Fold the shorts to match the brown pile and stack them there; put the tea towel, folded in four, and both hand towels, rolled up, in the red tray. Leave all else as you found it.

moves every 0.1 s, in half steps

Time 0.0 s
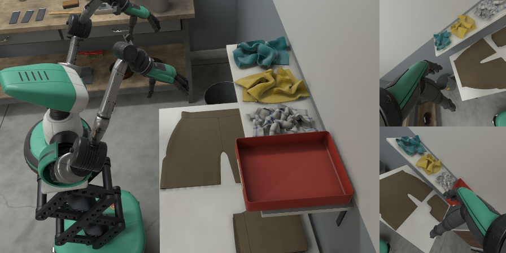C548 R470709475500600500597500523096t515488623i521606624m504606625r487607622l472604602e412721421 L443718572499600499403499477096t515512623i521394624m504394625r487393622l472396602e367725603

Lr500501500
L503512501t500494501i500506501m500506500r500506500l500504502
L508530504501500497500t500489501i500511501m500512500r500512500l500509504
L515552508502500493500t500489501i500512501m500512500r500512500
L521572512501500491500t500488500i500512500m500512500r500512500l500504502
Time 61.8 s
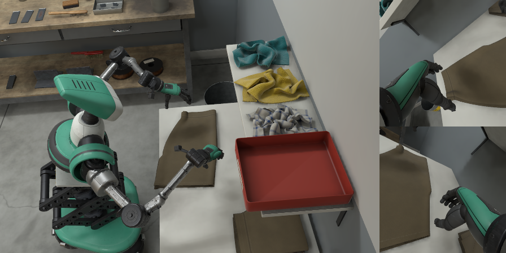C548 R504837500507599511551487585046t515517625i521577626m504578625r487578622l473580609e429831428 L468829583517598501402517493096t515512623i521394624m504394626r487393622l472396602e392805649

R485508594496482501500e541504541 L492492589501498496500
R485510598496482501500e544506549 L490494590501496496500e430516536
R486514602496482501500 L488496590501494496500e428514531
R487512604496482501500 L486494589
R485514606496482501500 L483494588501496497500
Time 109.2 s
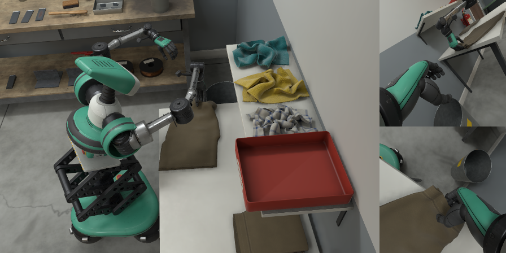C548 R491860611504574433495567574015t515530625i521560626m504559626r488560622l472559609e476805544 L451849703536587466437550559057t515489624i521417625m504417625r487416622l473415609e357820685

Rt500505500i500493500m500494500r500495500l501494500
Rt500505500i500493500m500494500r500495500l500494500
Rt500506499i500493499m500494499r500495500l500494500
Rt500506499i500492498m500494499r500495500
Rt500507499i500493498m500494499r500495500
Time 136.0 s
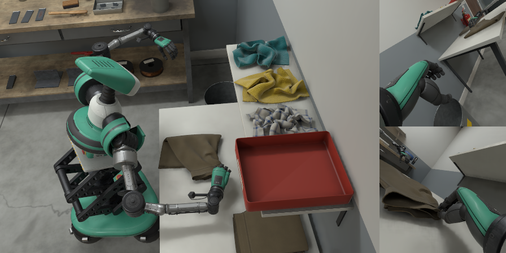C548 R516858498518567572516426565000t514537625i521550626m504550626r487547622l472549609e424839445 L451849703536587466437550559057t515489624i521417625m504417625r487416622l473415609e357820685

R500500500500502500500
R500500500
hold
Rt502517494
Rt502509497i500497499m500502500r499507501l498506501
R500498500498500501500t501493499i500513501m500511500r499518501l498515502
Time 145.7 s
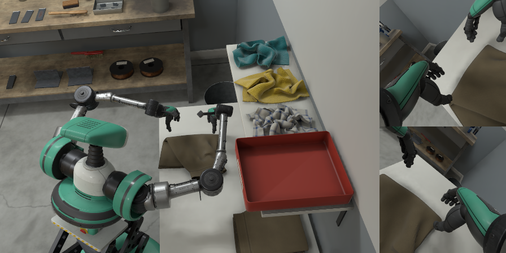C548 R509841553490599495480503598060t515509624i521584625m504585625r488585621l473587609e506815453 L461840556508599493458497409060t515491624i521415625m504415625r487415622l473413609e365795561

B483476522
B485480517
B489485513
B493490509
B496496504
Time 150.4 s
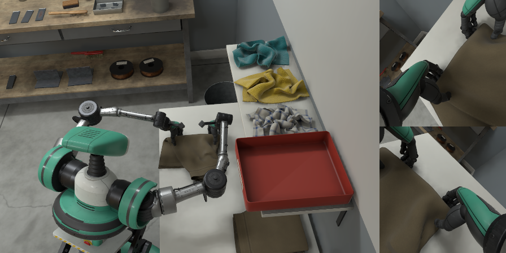C548 R510862551494598481475517595042t515516625i521572626m504574625r488573621l473574609e509820455 L464864551503598480460483410041t515483625i521427626m504427625r487428622l473427609e368807550

R501510497493500498500t500505500i500494500m500496501r500495500l500495500 L499506498492500503500t500495500i500506500m500504501r500505500l500505500
R501508497491500499500t500505500i500493500m500496501r500495500l500495500 L499506498492500503500t500495500i500506500m500504501r500505500l500505500
R501508497491500499500t500506500i500494500m500496501r500495500l500495500 L500506500492500503500t500494500i500506500m500504501r500505500l500505500
R502510499491500499500t500506500i500493500m500496501r500495500l500495500 L500506500493502504500t500494500i500507500m500504501r500505500l500505500
R502510499491500499500t500506500i500493500m500496501r500495500l500495500 L500506500493502504500t500493500i500507500m500504501r500505500l500505500
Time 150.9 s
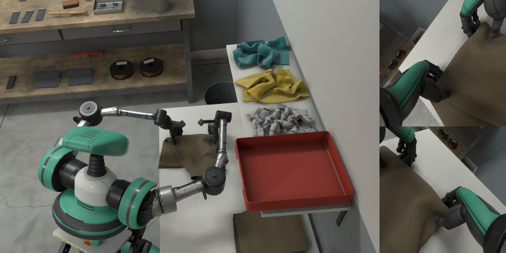C548 R510863551496597476475523594028t515522625i521564626m504566625r488565621l473566609e508820458 L464864551501597475460477411028t516477625i521434626m504435625r487435622l473434609e369808550

R501510497491498499500t500507499i500493499m500496500r500495500l500495500 L500508500492500503500t499493499i500507499m500504500r500506500l500505500
R501510497491498499500t500508499i500492499m500496500r500495500l500495500 L502508499492500503500t499493499i500507499m500505500r500506500l500505500
R499510498491500499500i500492499m500496500r500495500l500495500 L502506499493502504500t499492499i500507499m500504500r500506500l500505500
R502508499491500499500t500504500m500496501r500495500l500495500 L500506500493502504500i500505500m500503501r500506500l500505500
R502508499489500499500t500502500i500493500m500496501r500495500l500495500 L500506500491500503500t500498500i500505500m500504501r500506500l500505500
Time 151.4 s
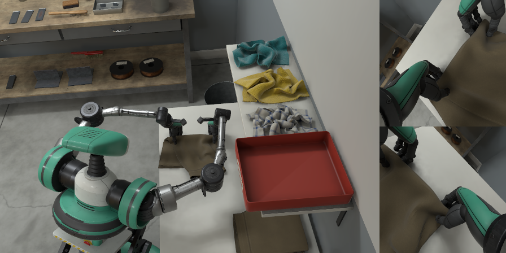C548 R510863551497595470475529592017t515525625i522556626m504559625r488558622l473558609e506819462 L464864551498595469460471413015t515472625i521442626m504442625r487444622l472442609e370809549

R502508499489498498500i499499499m500496500r500495500l500495500 L500506500491500503500i500506500m500504501r500506500l500505500
Rm500495500r500495500l500495500 Li500507499m500505500r500506500l500505500
Rm500495500r500494500l500495500 L499506498497502503500i500507499m500505500r500505499l500505500
Rm500496500r500494500l500495500 Li499507498m500505500l500504500
Rt500504499m500495500r500494499 Lt499497499i499502499m500505500
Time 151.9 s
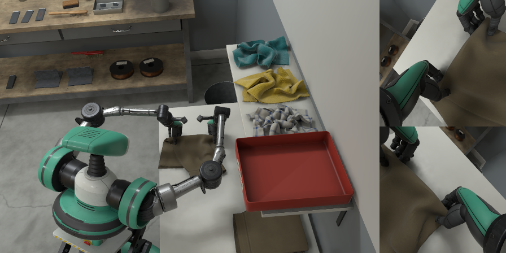C548 R510863551498594465474533591016t515523625i521555625m504553625r488552622l472552609e505818464 L464864551496593465461466415012t516475625i522448626m504448626r487451622l472449609e371810549

R501506497m500495500r500496499 L500504500500500500500t499489498i499505498m500502499
Rm500494500 Lt500477494i499510496m500503497
Rt500514498i500498500m500498499r500500499l500501500 Lt502468489i499516494m500505496
Rt501525494i500492497m500496497 Lt502466487i498517493m500507496
Rt503535489i499486495m501493495r500499500
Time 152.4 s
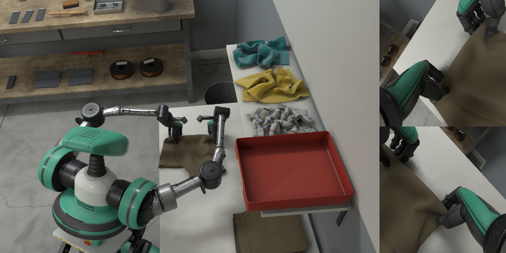C548 R510863551498594465474533591013t515525625i521555625m504551626r487549621l472550609e505818464 L464864551496593464461466415005t517471625i526452625m504450625r487452621l472451609e371810549

Rt503536487i499485494m501491495l500499500 Lt501467487m501508496
Li495516492m501509496
Ri500485494m501490495 Lt502467487
Rt502532488m501489495
Li497517492m502509496
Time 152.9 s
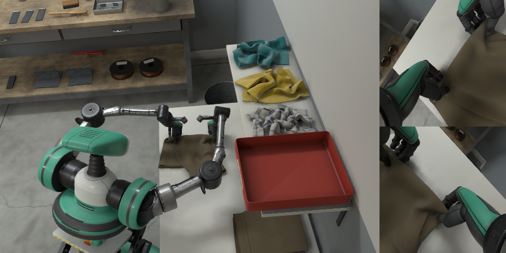C548 R510863550498594465474533591008t516530625i521554625m504552626r487549622l472549609e505818464 L464864551496593464461466415004t516470625i522451625m502450625r487452621l472451609e371810549

R502506499i498484493 L498504501
R502504499t502533487m500488494 L497500499502500499500
R501496497503502501500 L499492498504500499500
R501488497504502501500 L497484499506500498500
R501480496506500500500i503483493 L497474497506500498500
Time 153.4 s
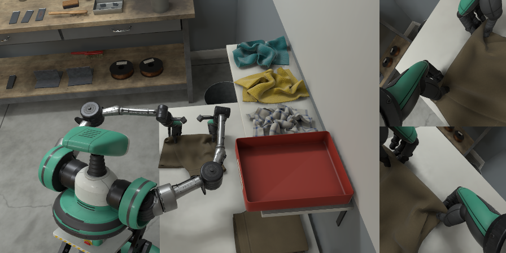C548 R509861550498594467474532591004t517533624i517554625m502551627r487548622l472549609e506818463 L464862551497594467460469414004t516469625i522450626m503450626r487452621l472451609e370809549

R499472496506500500500m503488494 L494468496506500498500
R497468497507502502500t501530488m503488494 L493464498506500498500
R495468497507502502500 L493464498508500497500e491474499
R494466496510502503500t499531487 L493464498509500497500
R494460494514504504500t499532487i496483493 L491460499513500494500
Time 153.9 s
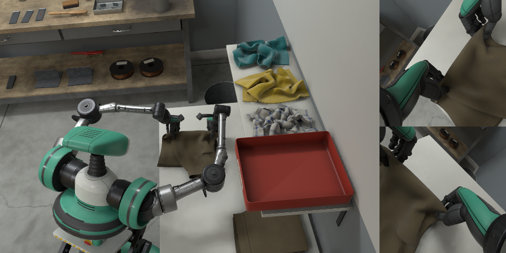C548 R508853550495597474475524594003t520533625i523553626m501550626r487548622l472549609e507817459 L463853550500597474460476412004t516468625i522450626m503450626r487452621l472451609e368803549

R492458494518506504500e512490466 L491456499516500492500
R492456494520506504500e511490465 L489456499518502492500
R492454494520506504500i499480492e510492467 L487454500518502492500
R490450495518506504500 L486450503516502492500
R490452495516506505500 L486454503515502493500
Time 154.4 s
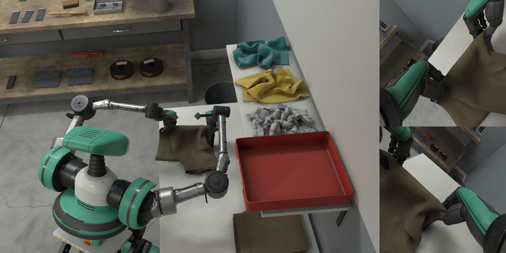C548 R505840549491599492480506598002t519535625i516554626m502549626r487547622l472549609e510814450 L460840551507599490457494410003t517468624i522449626m503450626r487452621l472451609e363796549

R490462497514506504500 L488462502513502494500
R495474497509504501500i503480492 L492474501509500495500
R499488498504502501500 L494486502
Rt499530487 L498496501
hold
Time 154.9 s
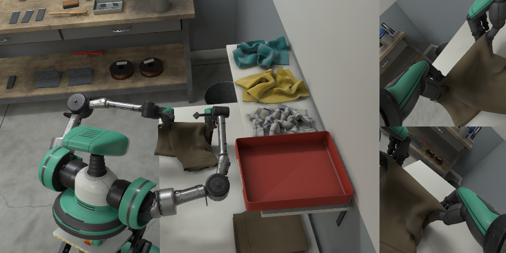C548 R504836549489599498482500598002t521534625i522554627m502549626r487547622l472549609e511814446 L459836552510599495457500410003t517468624i522449626m503450626r487452621l472451609e360794549

hold
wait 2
R496488501504502501500 L494488502504502499500
R491474503506504500500 L489474506508504497500
R484458503511508501500 L482458510511506494500e470480500
R480448503515510501500 L478448516512506492500
